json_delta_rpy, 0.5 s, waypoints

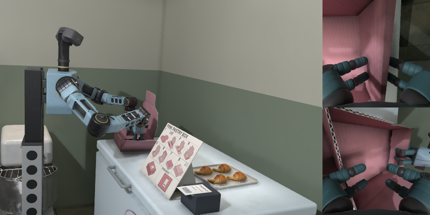R 468 -101 79, 2 69 -72, -1 72 69, 36, tips 19 -26 111, 19 27 111, -19 27 111, -19 -26 111. L 465 74 28, 0 -8 -100, 0 100 -8, 31, tips 19 24 109, 19 -23 108, -19 -23 109, -19 25 109. Base. Camera 27 -2091 612, 28 95 -17, 96 -27 6

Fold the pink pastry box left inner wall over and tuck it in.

{"right": {"position": {"x": 1.4, "y": -0.2, "z": -5.9}, "rotation": {"roll": 1.3, "pitch": 0.2, "yaw": 0.1}, "thumb": {"thumb_x": -0.8, "thumb_y": -2.6, "thumb_z": 1.1}, "index": {"index_x": 0.0, "index_y": 0.1, "index_z": 0.8}, "middle": {"middle_x": 0.0, "middle_y": 0.1, "middle_z": -0.4}, "ring": {"ring_x": 0.0, "ring_y": -6.6, "ring_z": 1.6}}, "left": {"position": {"x": 1.3, "y": 12.1, "z": -26.0}, "rotation": {"roll": 2.5, "pitch": 0.2, "yaw": 0.0}, "grip": 0.16, "thumb": {"thumb_x": 0.0, "thumb_y": -7.0, "thumb_z": -2.6}, "index": {"index_x": 0.0, "index_y": 7.6, "index_z": -3.0}, "middle": {"middle_x": 0.0, "middle_y": 6.3, "middle_z": -3.6}, "ring": {"ring_x": 0.0, "ring_y": -9.2, "ring_z": -3.8}}, "base": {"forward": -0.1, "left": 0.0, "turn_left": 0.0}}
